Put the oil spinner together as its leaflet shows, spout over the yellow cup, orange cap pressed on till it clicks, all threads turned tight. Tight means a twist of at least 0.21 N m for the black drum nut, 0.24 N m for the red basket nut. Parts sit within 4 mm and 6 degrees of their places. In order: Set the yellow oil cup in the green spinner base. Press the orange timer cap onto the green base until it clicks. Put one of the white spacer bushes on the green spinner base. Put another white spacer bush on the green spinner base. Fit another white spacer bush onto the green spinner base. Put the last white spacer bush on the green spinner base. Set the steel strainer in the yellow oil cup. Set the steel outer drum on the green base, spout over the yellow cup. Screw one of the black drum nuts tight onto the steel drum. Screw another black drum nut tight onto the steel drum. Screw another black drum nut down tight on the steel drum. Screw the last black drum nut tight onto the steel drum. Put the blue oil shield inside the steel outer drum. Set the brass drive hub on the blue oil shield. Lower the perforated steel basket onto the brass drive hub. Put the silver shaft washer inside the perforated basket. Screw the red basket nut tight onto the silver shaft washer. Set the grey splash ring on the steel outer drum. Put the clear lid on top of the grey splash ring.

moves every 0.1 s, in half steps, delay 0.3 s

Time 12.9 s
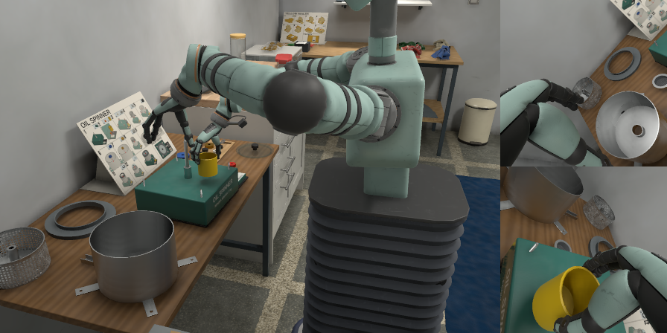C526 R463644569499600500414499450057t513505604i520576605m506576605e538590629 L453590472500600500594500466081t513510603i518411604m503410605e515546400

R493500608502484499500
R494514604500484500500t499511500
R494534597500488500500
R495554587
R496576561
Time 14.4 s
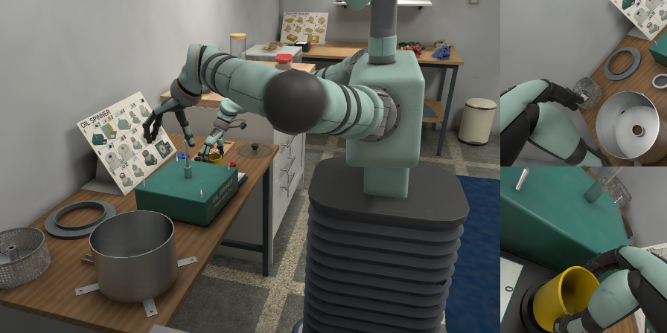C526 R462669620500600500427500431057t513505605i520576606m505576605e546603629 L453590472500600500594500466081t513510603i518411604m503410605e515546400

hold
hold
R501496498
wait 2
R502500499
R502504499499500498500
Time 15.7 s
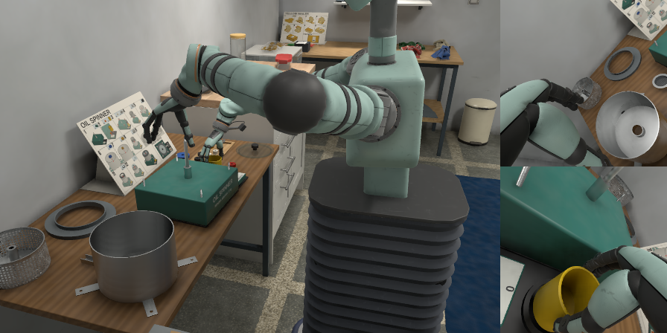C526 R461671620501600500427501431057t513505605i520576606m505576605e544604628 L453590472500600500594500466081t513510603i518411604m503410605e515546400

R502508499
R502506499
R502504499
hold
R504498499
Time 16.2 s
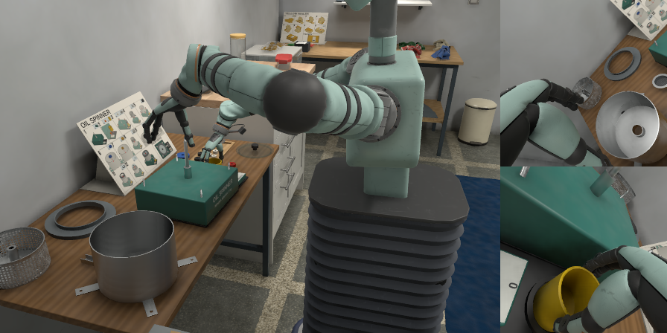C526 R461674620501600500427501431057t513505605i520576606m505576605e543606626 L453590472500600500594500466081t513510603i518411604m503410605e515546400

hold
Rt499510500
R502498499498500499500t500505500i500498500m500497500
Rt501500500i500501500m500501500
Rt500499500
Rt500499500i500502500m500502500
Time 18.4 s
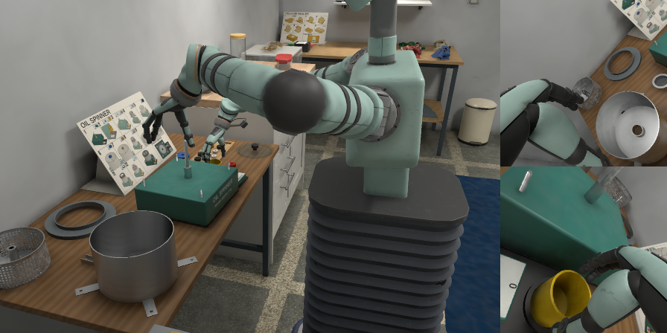C526 R464667622501600500428500431061t513502605i520577606m505575605e546603630 L453590472500600500594500466081t513510603i518411604m503410605e515546400

R561472554t499503500i500496500
R547480543t500501500m500498500
R533486528t500506499i500495499m500497499
R518490514t500500499i500499500m500499500
Rt500501500m500501500
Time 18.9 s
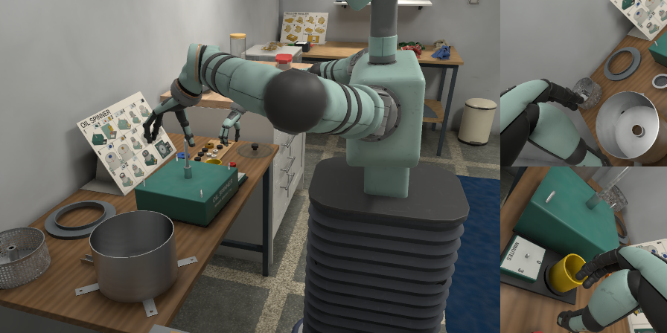C526 R479657636500600501429500430041t513512605i520566606m505565605e562595641 L453590472500600500594500466081t513510603i518411604m503410605e515546400

Rt500499500i500501500m500501500
hold
B500499501
B503495508
B507487521
R499500504 B512479535
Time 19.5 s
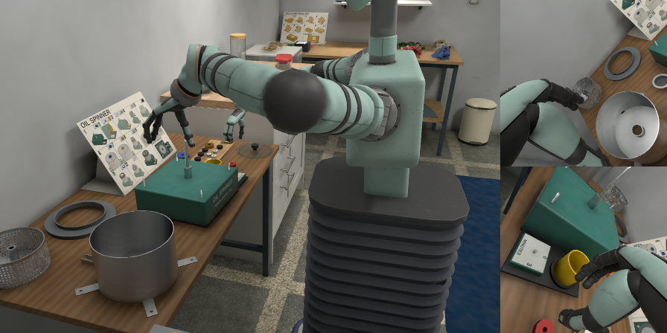C526 R482656639500600500429500430037t513514604i520564605m505565605e565594643 L453590472500600500594500466081t513510603i518411604m503410605e514546400

B517471548
B521464558
B523460566
B525458569
B525458570
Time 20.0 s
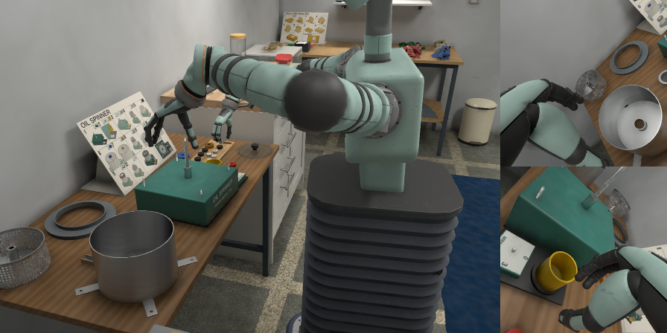C526 R470655637500600500435500424037t513514604i520564605m505564605e549594650 L455590468500600501596500474081t513510603i518411604m503410605e523546404

B524460567
B522463561
B518468552
B514476540
B509484526
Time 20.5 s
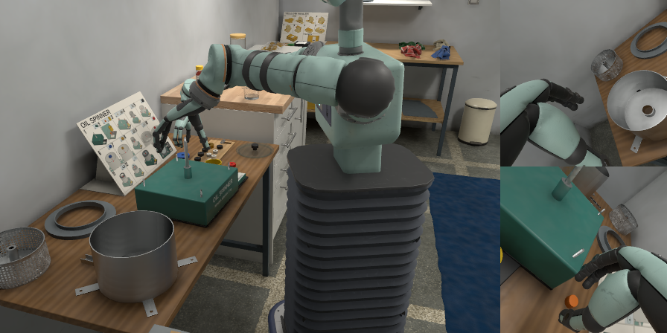C526 R429656629500600500459500409037t513514604i520564605m505564605e506594661 L462590463500600500600500502081t513510603i518411604m503410605e545546417

B504493511
hold
hold
hold
hold
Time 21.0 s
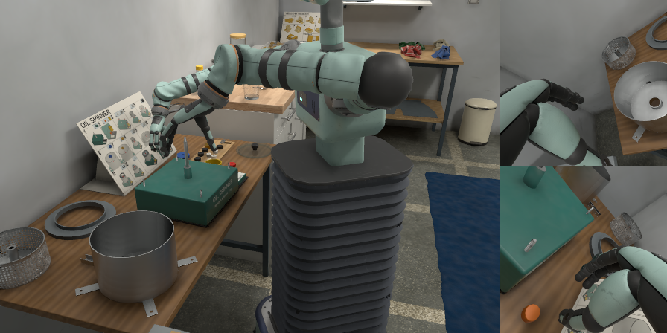C526 R411656620500600500471500404037t513514604i520564605m505565605e483593663 L465590460500600500599500515081t513510603i518411604m503410605e555546425

hold
hold
hold
hold
E499501
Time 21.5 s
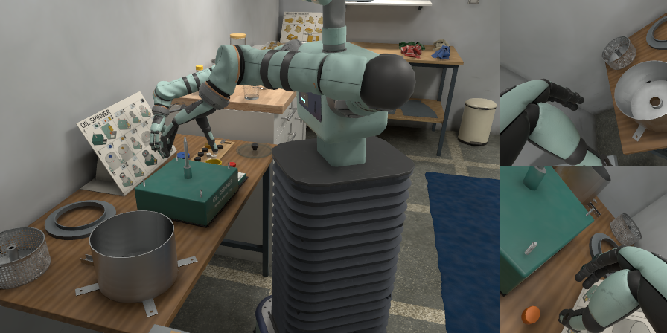C526 R412656620500600500471500404037t513514604i520564605m505565605e483594663 L466590459500600500599500515081t513510603i518411604m503410605e554546425

E483511
E456530
E426550
E410562
E415558
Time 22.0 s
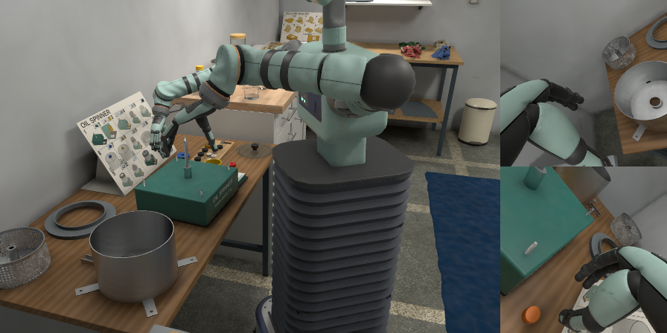C526 R412656620500600500471500404037t513514604i520564605m505565605e484594663 L466590459500600500599500514081t513510603i518411604m503410605e554546425

E441541
hold
hold
hold
hold
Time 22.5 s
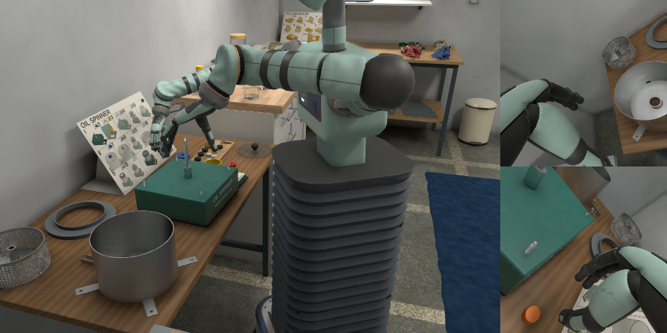C526 R412656620500600500471500404037t513514604i520564605m505565605e484594663 L466590459500600500599500514081t513510603i518411604m503410605e554546425

hold
hold
R502516500
R500540500
R500562500
R502574501
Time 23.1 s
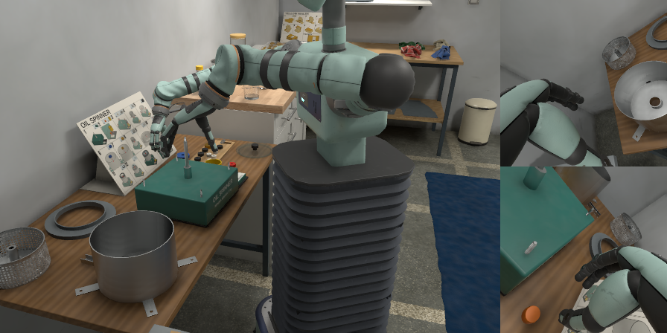C526 R412656620500600500471500404037t513514604i520564605m505565605e484594663 L466590459500600500599500514081t513510603i518411604m503410605e554546425

R504566501
R504548499
R502524500
R502506500
hold
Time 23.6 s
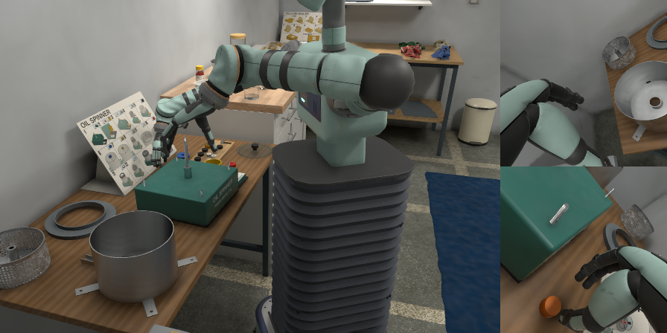C526 R412673620500600500471500404037t513514604i520564605m505565605e483604657 L466590459500600500599500514081t513510603i518411604m503410605e554546425

hold
R502512501500498500500
R502530500
R501532498
R500528500t500503500i500497500m500498500
R500526502t500505500i500495500m500496500
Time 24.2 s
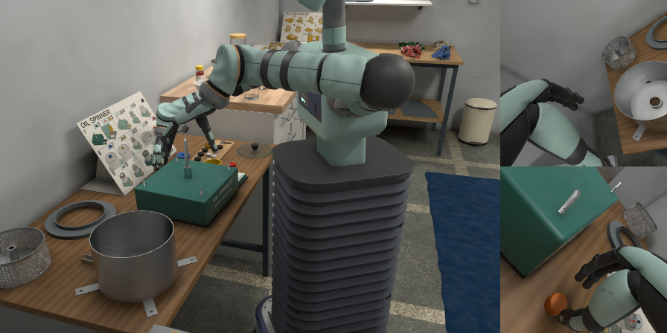C526 R412678620500600500471500404037t513514604i520564605m505565605e482607654 L466590459500600500599500514081t513510603i518411604m503410605e554546425

R502524500i500495500m500496500
R504512499t500504500i500495500m500496500
Rt500503500i500495500m500496500
Rt500503500i500495500m500496500
Rt500503500i500495500m500496500
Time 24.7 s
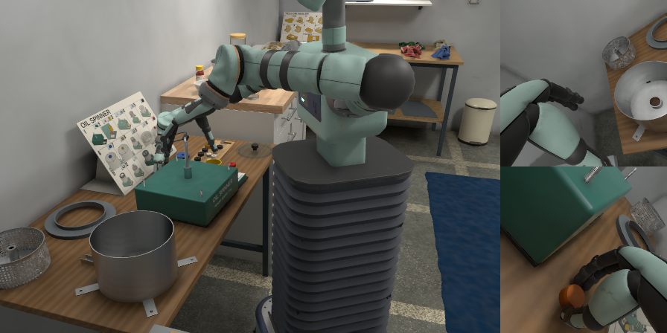C526 R412687620500600500471500404030t513518604i520560605m505561605e481612647 L466590459500600500599500514081t513510603i518411604m503410605e554546425

Rt500499500i500499500m500496500
Rt500501500i500498500m500499500
R502494500t500506499i499497499m500499499
R500474500t500507499
R502448500500498500500
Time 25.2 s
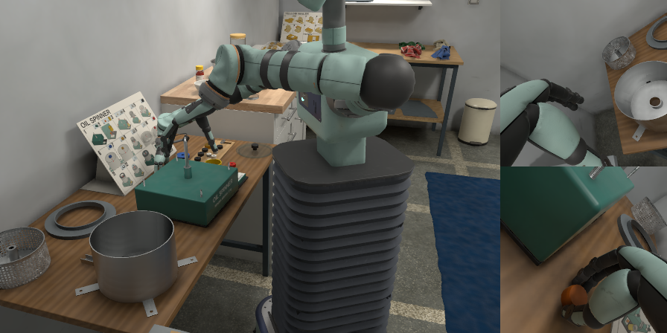C526 R412687620500600500471500404024t513519605i520555606m505556605e481612647 L466590459500600500599500514081t513510603i518411604m503410605e554546425

R506422500500490500500i500497499m500498500e501456539
R513404503500478500500t501506499i500496499e499446539
R531402509500472500500e509446545
R552412512500468498500t501507498i499496499m500497499
R574436517498466499500
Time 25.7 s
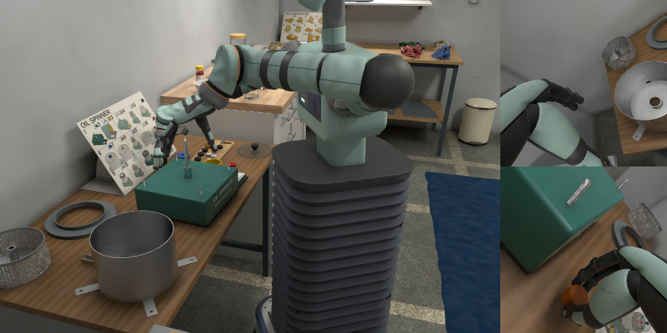C526 R412680620500600500473500404022t513521604i520555605m505557605e482606654 L466590459500600500599500514081t513510603i518411604m503410605e554546425

R592462522498466499500t501507499
R601484524500466498500m500497499
R603502524499466496500
R604510511499466496500
R602512497500466498500
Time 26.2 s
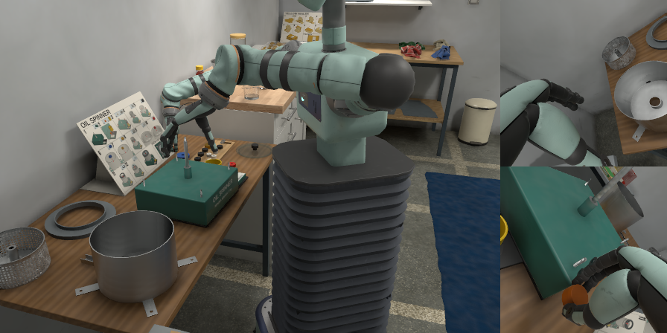C526 R428658624499600501504501400021t513521604i520554605m505556605e490593669 L466590459500600500599500514081t513510603i518411604m503410605e554546425

R601508477500466498500e528480520
R597504459498466499500
R595506452497466497500
R593514450500466498500
R585530454500468498500
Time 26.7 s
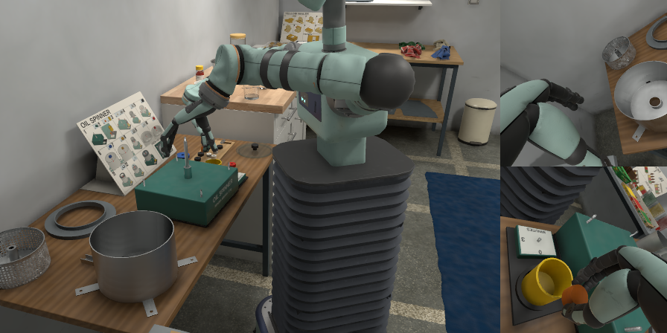C526 R456660625499600501535502406021t513521605i520554605m506556605e502587678 L466590460500600500599500514081t513510603i518411604m503410605e554546425

R570542460500470498500
R545546474500476498500
R520542491500482498500
R508524498500490500500
hold
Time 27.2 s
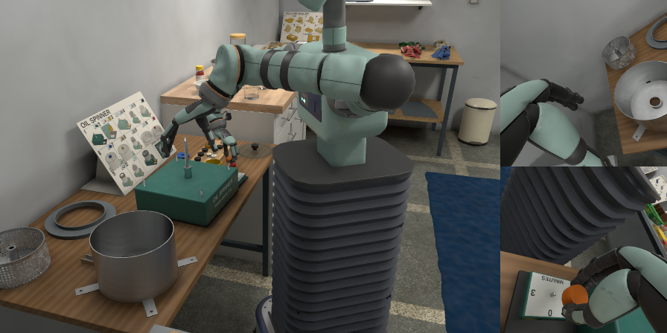C526 R479667612500600501562501421021t513521605i520554605m506556605e504592678 L466590459500600500599500514081t513510603i518411604m503410605e554546425

hold
hold
R500502500497500497500
R499508502497500495500
R499510502
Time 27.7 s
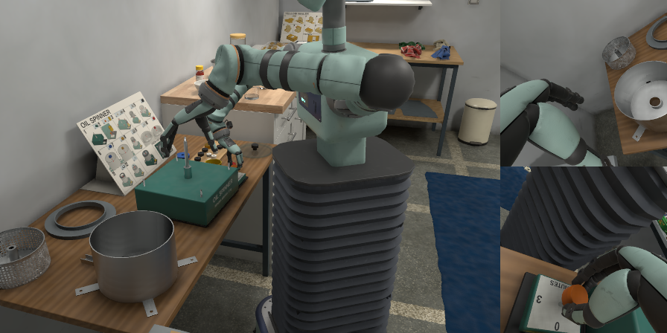C526 R481673611500600501568501427021t513521605i520554605m506556605e504597676 L466590459500600500599500514081t513510603i518411604m503410605e554546425

R500512500500500498500
R502512500
R502510501
R502506501
hold
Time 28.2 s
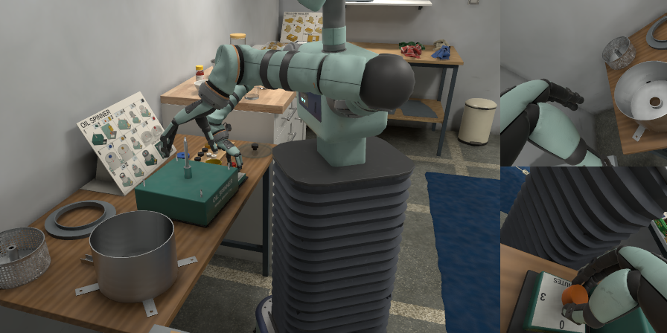C526 R481676611503600499568497427021t513521605i520554605m506556605e503600675 L466590459500600500599500514081t513510603i518411604m503410605e554546425

hold
R500498500
Rt500510498i500495499m500495499
Rt501518495i499490498m499491497
Rt502527489i498486495m499487494
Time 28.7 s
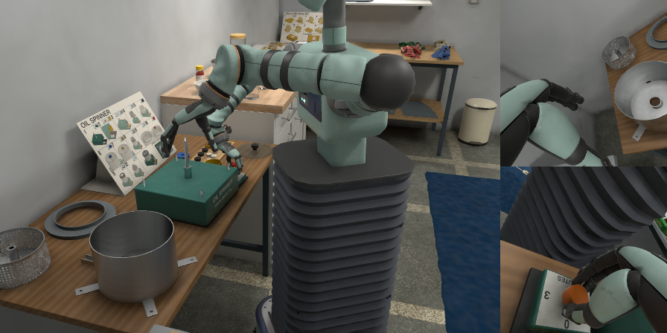C526 R481678611503600499568497427021t513521605i520554605m506556605e503601675 L466590459500600500599500514081t513510603i518411604m503410605e554546425

Rt503527489i497486495m499486494
Rt503527489i497485495m500485494
R502502500
R502506500
R502506500
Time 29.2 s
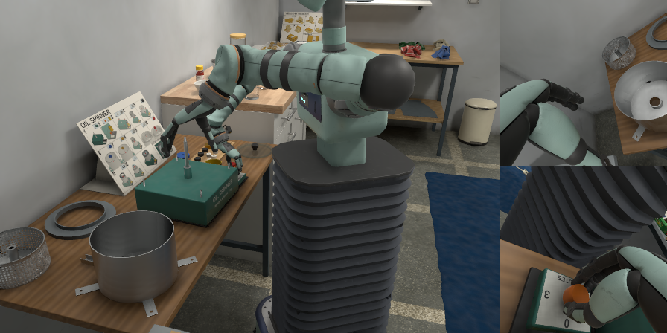C526 R481678611503600499568497427018t513524604i520553605m505556605e503601675 L466590459500600500599500514081t513510603i518411604m503410605e554546425

R500504502
R500504502
R502504500
R502508500
hold
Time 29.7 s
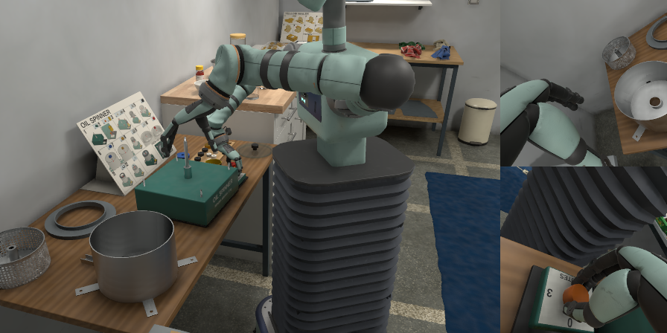C526 R481680611503600499568497427018t513524604i520554606m506556605e503602674 L466590459500600500599500514081t513510603i518411604m503410605e554546425

R500508502
hold
hold
R500504500
R500500502
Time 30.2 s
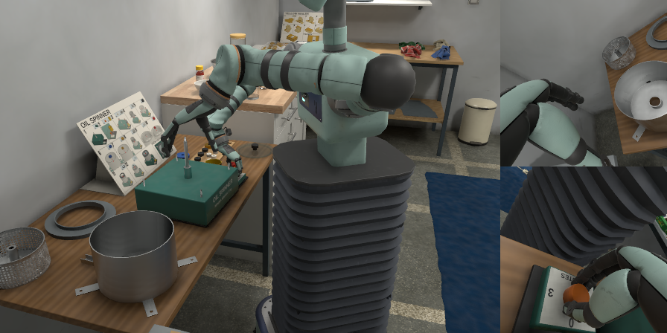C526 R481680611503600499568497427018t513523604i520553606m506555605e503603674 L466590459500600500599500514081t513510603i518411604m503410605e554546425

R500498502
R500496500
hold
hold
hold
Rt501514496i499492498m499492497
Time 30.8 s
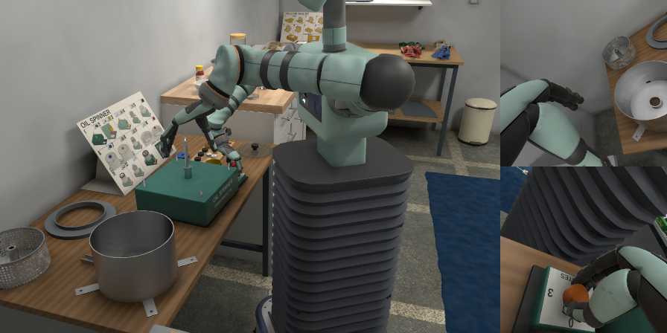C526 R481680611503600499568497427018t514523604i520553606m506555605e503603674 L466590459500600500599500514081t513510603i518411604m503410605e554546425

Rt500501500i500499500m500499500
Rt500499500i500501500m500501500
Rt500499500i499502500m500501500
Rt500499500m500502500
Rt500498500i500502500m500502500
Rt499493499i500509499m500508499
Rt499494500i500509499m500507500
Rt499497500i500506499m500503500
Ri500501500
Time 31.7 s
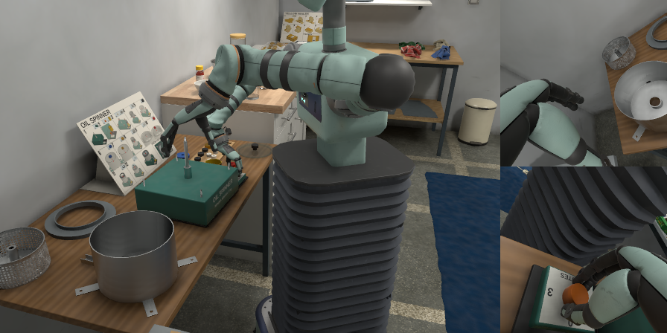C526 R481680611503600499568497427026t514520605i520557606m506559606e503602674 L466590459500600500599500514081t513510603i518411604m503410605e554546425

Ri500499500m499499500
hold
Ri500499500
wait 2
R502476501
R500454506t500503500i500497500m500497500
R489442521500496502500t500506499m500497499
R479442540500492502500t500502500i500498500m500498500
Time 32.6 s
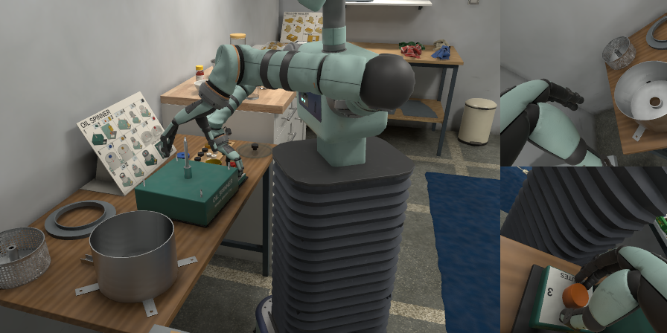C526 R481680611503600499568497427035t513515604i520563605m505564605e503602674 L466590459500600500599500514081t513510603i518411604m503410605e554546425

R468456562500488500500t500506499i500497499m500497499
R458472579500486500500t500499500i500499500m500500501
R453488584500486500500i500501500
R453500584500486502500t500497501
R450512582502486501500
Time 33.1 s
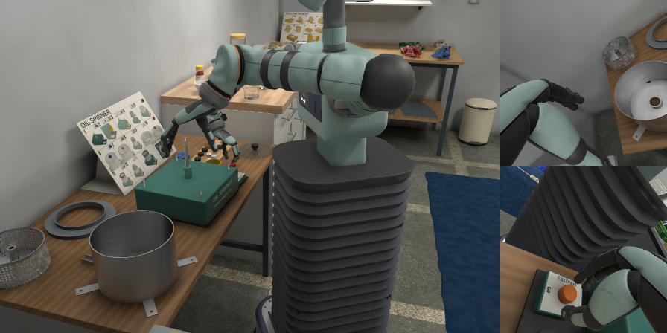C526 R477668618502600500571499430029t513519604i520561605m505561605e503591678 L466590459500600500599500514081t513510603i518411604m503410605e554546425

R450520580502486501500
R451524576503488503500
R457524568503488503500
R471524548502490501500
R484522527502494501500
